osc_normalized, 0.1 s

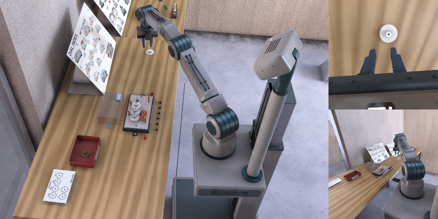R 411 -620 80, 1 -9 -100, -99 -17 0, 29. Base. Camera 309 1080 1489, 0 -66 -75, -100 -2 2

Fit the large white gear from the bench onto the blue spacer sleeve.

[-0.013, -0.040, -0.048, 0.000, 0.000, 0.000, 0.48, 0.000, 0.000, 0.000]
